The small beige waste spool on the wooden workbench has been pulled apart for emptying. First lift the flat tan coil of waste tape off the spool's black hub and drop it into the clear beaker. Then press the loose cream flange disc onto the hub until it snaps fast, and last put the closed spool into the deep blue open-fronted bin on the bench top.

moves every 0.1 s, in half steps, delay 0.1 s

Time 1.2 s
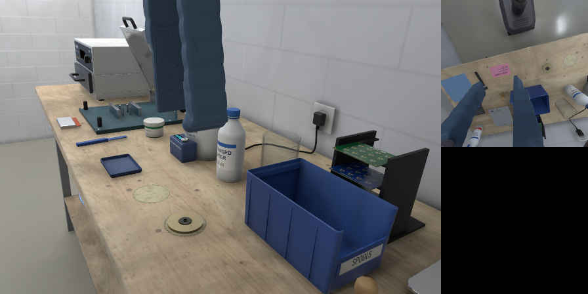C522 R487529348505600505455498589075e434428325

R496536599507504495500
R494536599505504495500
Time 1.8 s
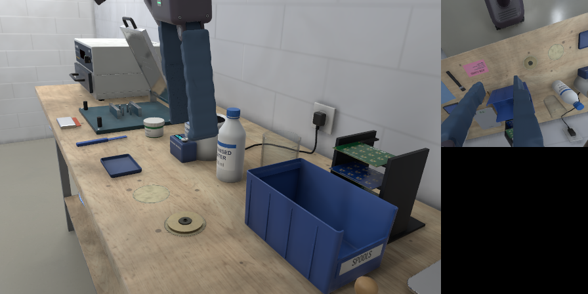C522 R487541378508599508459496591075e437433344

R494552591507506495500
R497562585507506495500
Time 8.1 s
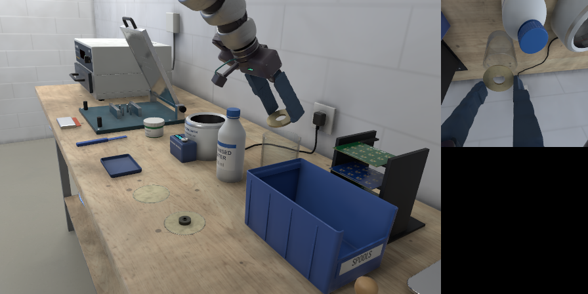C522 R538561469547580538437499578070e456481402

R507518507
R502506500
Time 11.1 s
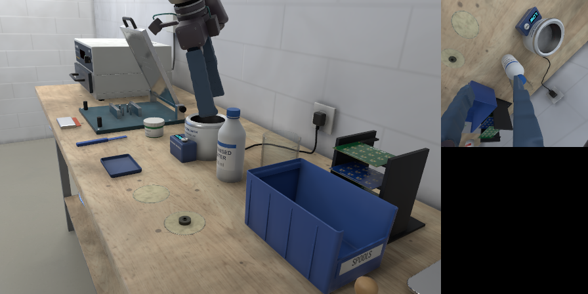C522 R497548450529593523513473595100e437451393

R445532471500532518500
R449538471498532518500
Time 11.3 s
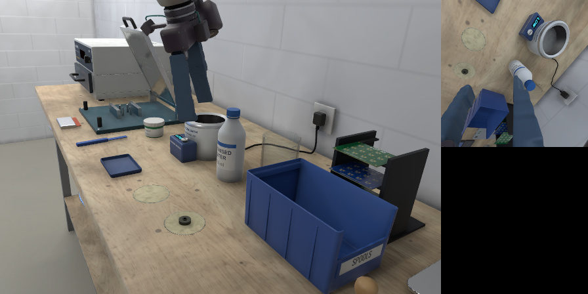C522 R489552446524595519529474592100e434450392

R454546474496534518500
R462552478497534516500
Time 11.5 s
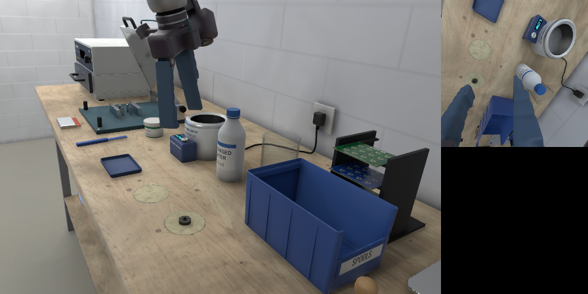C522 R485556444521596517539476589100e434451393

R467558481497532514500
R469562482497532514500
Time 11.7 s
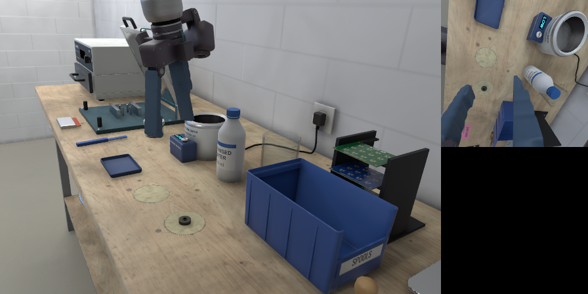C522 R480564441517598512555480581100e434455395

R475572485497532514500
R478578487495532513500
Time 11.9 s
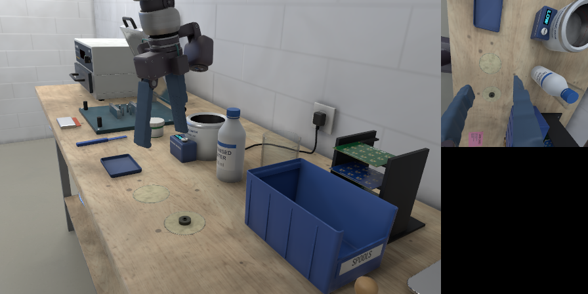C522 R478569440514598510563483576100e435457396

R482580488496532511500
R487572491496530509500
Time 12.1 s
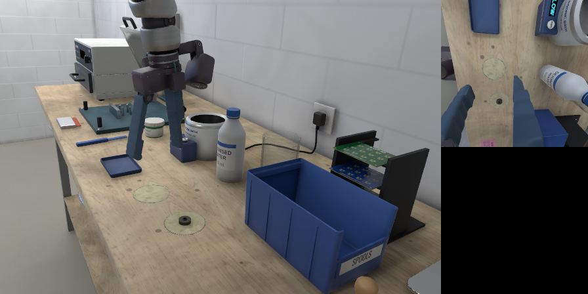C522 R475578439510599507573488567100e437463400

R491554492496522507500
R495538495497516504500
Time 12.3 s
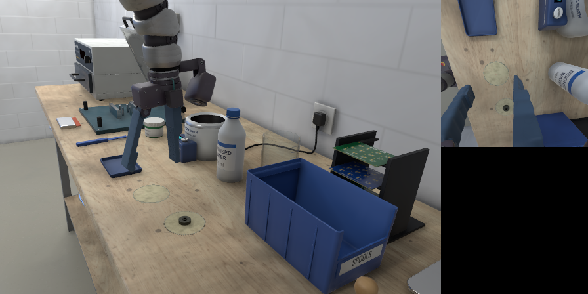C522 R474587438507600504581492558100e439469402

R496516497500508502500
hold
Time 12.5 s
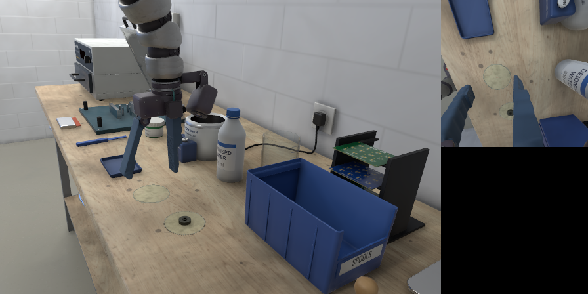C522 R473592438505600502585495552100e441474404

hold
hold
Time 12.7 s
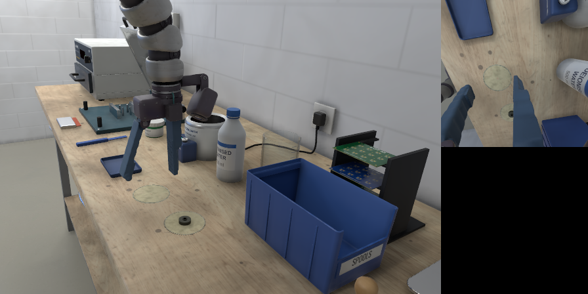C522 R473592438504600502585495552100e441474404

hold
R498516498
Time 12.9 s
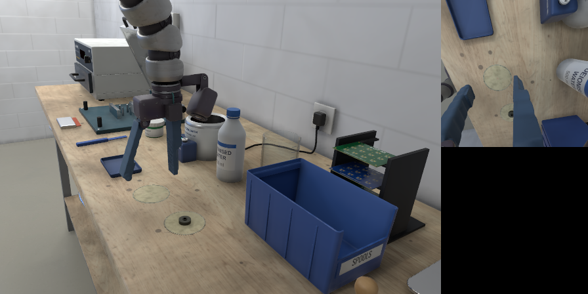C522 R473592438504600502585495553100e441474404

R499536496
R499544496
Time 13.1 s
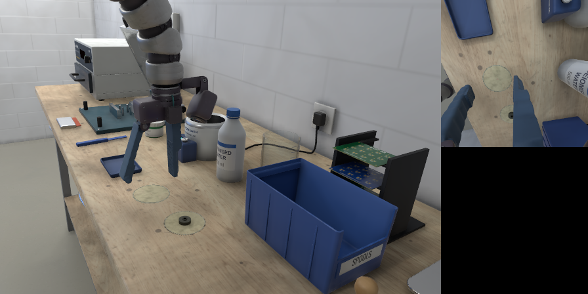C522 R473597438504600502585495553100e442477405

R498538498502500498500
R498526500
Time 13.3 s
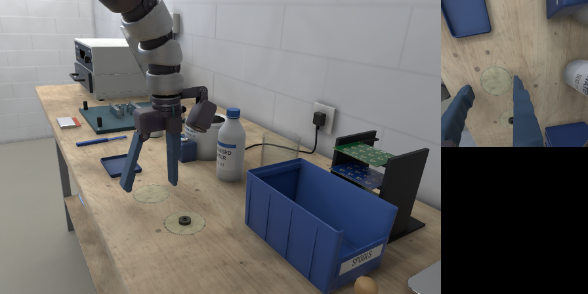C522 R473601438504600502585496553100e442479405

R498516498
R500506498
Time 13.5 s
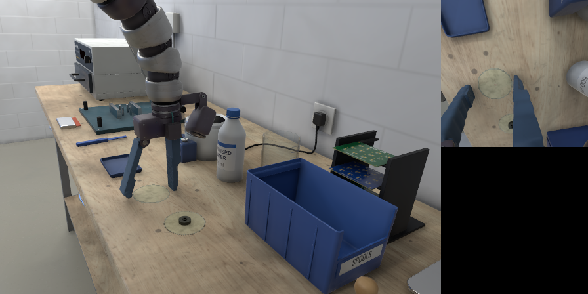C522 R473604438505600503585495553100e443481406

hold
hold
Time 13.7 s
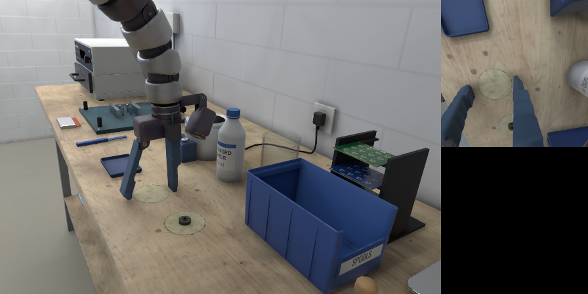C522 R473604438505600503585495553100e443482406

R486500489
R473500480
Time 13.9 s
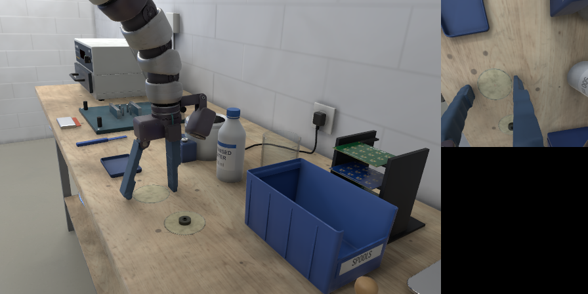C522 R472604437505600503585494552100e442481406

R457500471500500498500
R449500467
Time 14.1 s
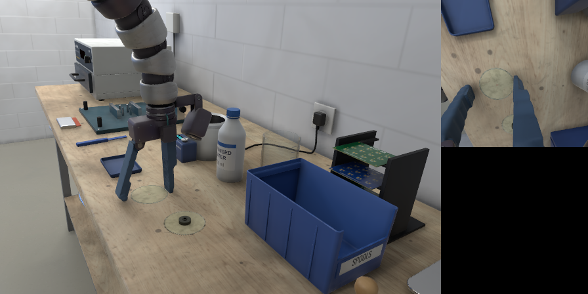C522 R470604436505600504585493552100e441480405

R444500464
R444500462498500502500
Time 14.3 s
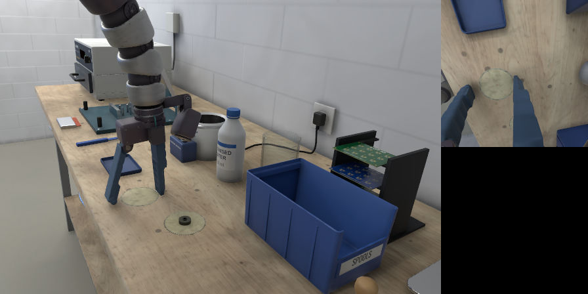C522 R464604432507600504585492552100e438478404

R446500465500500500500
R450500465
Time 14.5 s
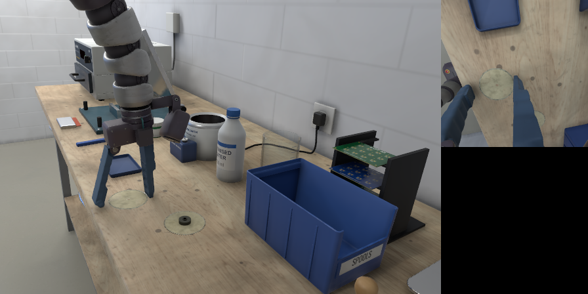C522 R458604429507600505585491552100e434476403

R457500471
R466500479500500500500
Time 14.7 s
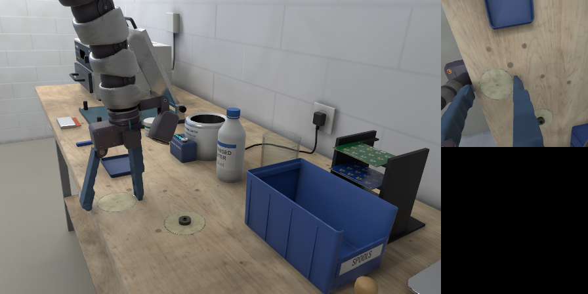C522 R453604426507600505585491552100e431474401

R480498488504500493500
R493498495509500485500
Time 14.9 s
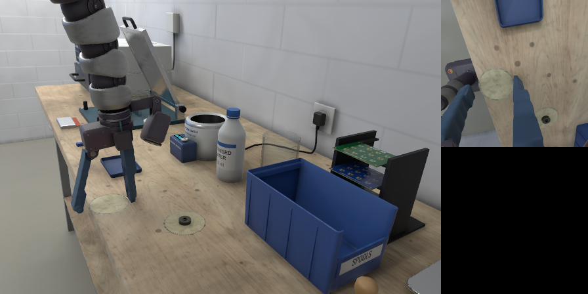C522 R450604424510599507585488552100e426472401

R497498495506500489500
hold
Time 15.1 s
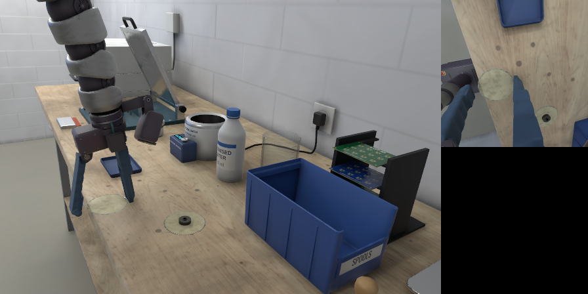C522 R449604423515598509584482551100e422472401

hold
R502498500500500500483
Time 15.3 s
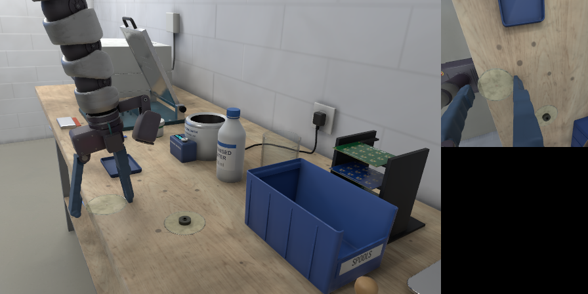C522 R449604423515598509584482551100e422472401

hold
hold
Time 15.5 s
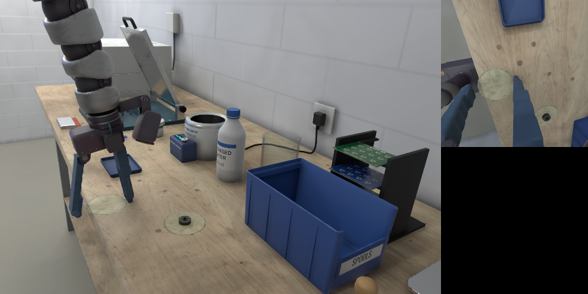C522 R449604423515598509584482552093e422472401

hold
hold
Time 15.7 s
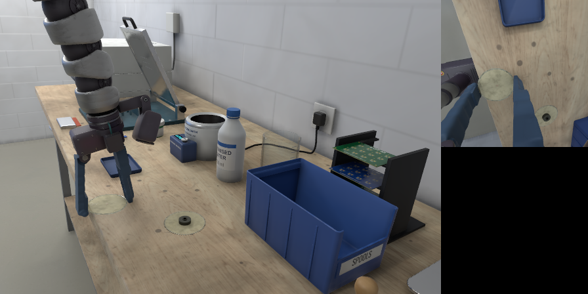C522 R449604423515598509584482552085e422472401

R502498500500500500497
hold
hold
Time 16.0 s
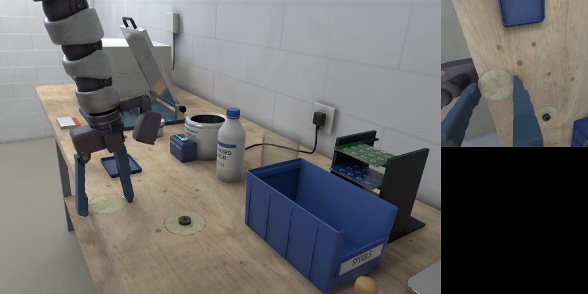C522 R449604423515599509584483552085e423472401

R504484501500498498500
R505470503500496498500
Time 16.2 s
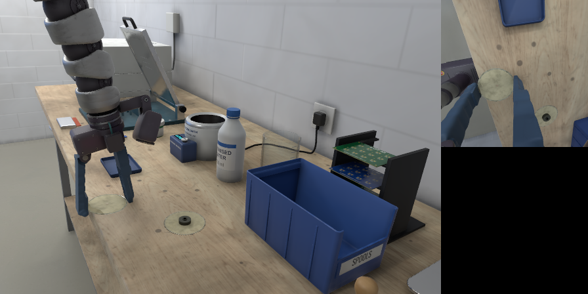C522 R449604423515599509584483552085e423472401

R511456504500490500500
R524450505500480502500
